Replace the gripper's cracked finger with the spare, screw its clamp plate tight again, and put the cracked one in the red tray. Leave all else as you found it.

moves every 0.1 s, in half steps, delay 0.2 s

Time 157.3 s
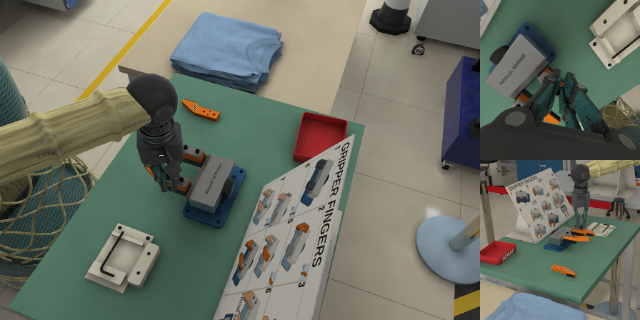C554 R468674363500600500400500493009e369606298

R488500505498606499500e488464514
R489500508500606500500e488460519
R493500510500606500500e491458522
R496500513498608499500e493458528
R497500514498608499500e494456530
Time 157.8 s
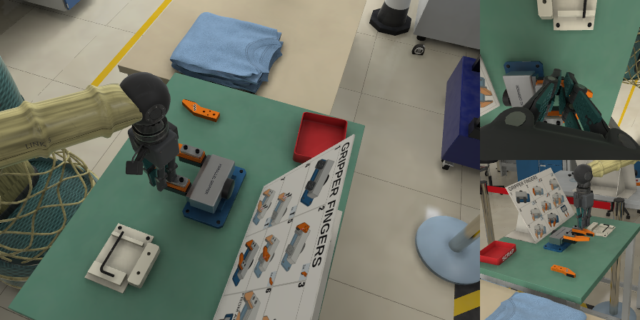C554 R465675364500600500434500575008e366596302

R502500514500608500500e496454536
R504500515501612498500e497452541
R506500514499612497500e497452546
R509500513498610499500e499452551
R513500511498612499500e501452556
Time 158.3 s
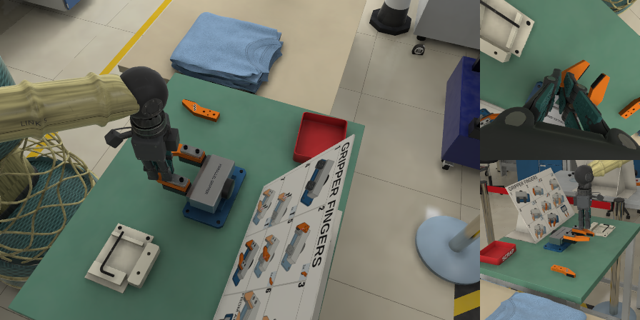C554 R464675368499600500529500596008e365584312

R515500510498616499500e501450561
R517500506497618496500e502450568
R518500504496620498500e501450574
R518498500496622498500e503454580
R518498495496622498500e502456581
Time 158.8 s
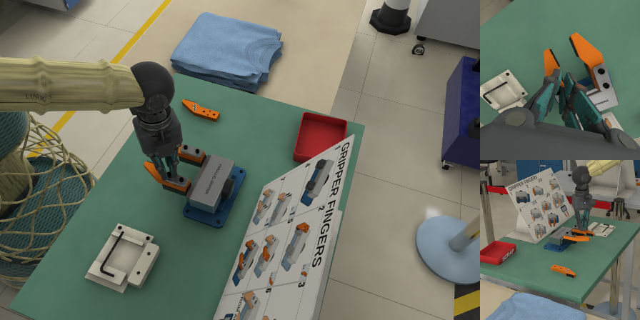C554 R467675371499600501598501521008e366572328

R517498493496620498500e503458584
R513498491496618498500e504460587
R510498489496596498500e502470572
R504498493496562498500e500478563
R500498496496532498500e499484547
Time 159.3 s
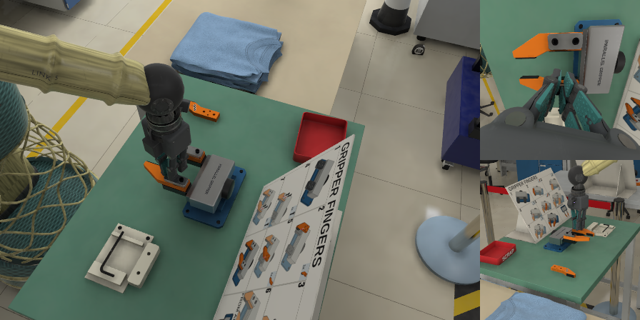C554 R471675370500600501567501426008e367563347

R499498497
hold
R498498499499500502500
hold
hold
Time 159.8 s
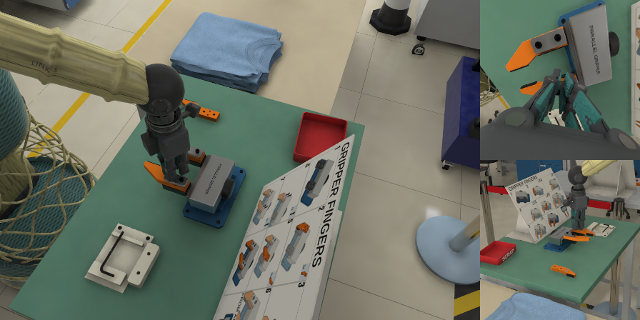C554 R471675370501600500556500417008e367561353

R497498501500484500510
R496498503499462502507
R491498504499428502500
R487500507500398500500e495526428
R486500506500382500500e494534412
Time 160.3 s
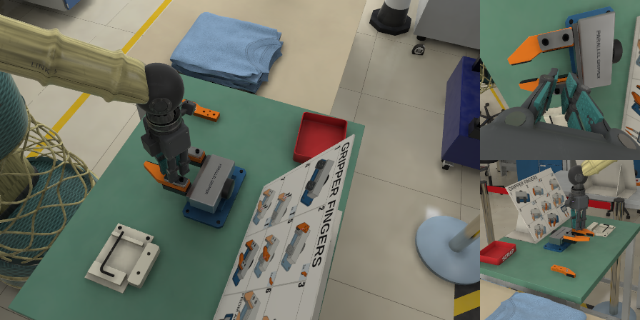C554 R470675370500600500578500437016e366563348

R486500502502380501500e496540413
R484500501501380503500e498542419
R486500497499382502500e498546423
R487500494500384500500e497548429
R489502490502384501500e497550434
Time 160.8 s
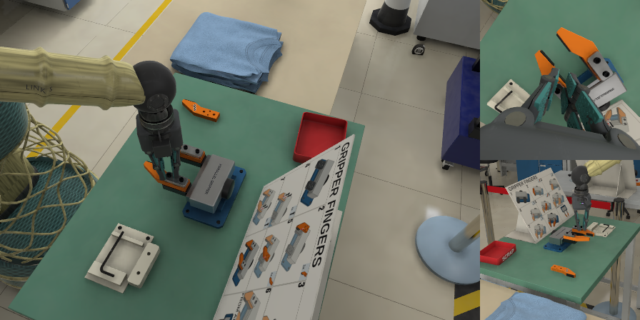C554 R466674371500600500591500541016e365573326

R490500488501388503500e499548439
R493500487501390503500e501548445
R497500487502392501500e503548450
R500500487500390500500e503548454
R502500487500392500500e504546460
